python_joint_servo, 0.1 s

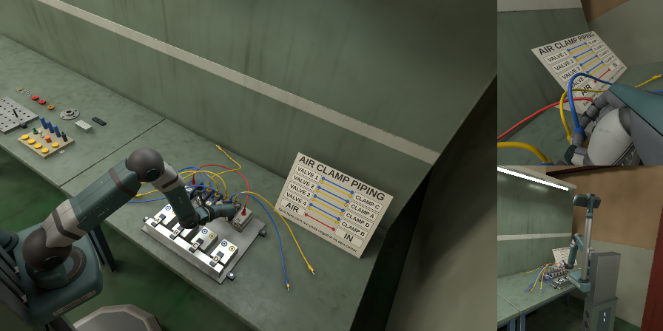R joints 2 55 112 -57 70, 695 18 113, 70 55 -47, 64 -77 5, 1, tips 18 34 106, 19 56 108, 6 45 63. Torso joints 700. Base. Camera 164 -644 1156, 48 53 -70, 79 -60 9
arm.servo_j([0.030, 0.956, 1.962, -0.998, 1.224])
arm.gripper.move(0.001)
arm.move_thumb(0.018, 0.034, 0.106)
arm.move_index(0.019, 0.056, 0.108)
arm.move_middle(0.006, 0.045, 0.063)
torso.move(0.700)
base.move(0.000, 0.000, 0.000)

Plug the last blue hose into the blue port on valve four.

arm.gripper.move(0.000)
arm.move_thumb(0.018, 0.044, 0.101)
arm.move_index(0.021, 0.045, 0.101)
